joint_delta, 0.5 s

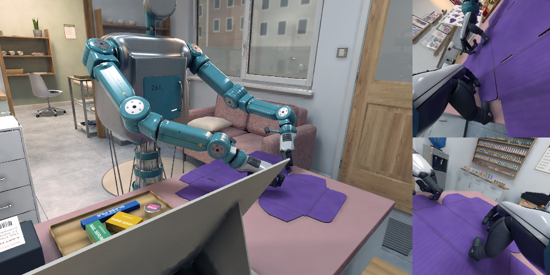R joints 59 9 -62 47 54 -23 22, 663 -17 806, 12 42 -90, 95 21 23, 24, tips 16 20 106, 17 74 108, 6 43 74. L joints 54 16 -30 46 67 -56 -72, 646 175 800, 23 -2 -97, -42 90 -11, 25, tips 15 -18 107, 17 -73 108, 6 -44 74. Torso joints 307. Base. Camera 1011 -741 1223, -62 72 -31, 76 65 2

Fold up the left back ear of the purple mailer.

R494491495472522529469499t496500501i500500500m500500500 L509501487533474481557498t504498498i500500500m500500500 B500500500
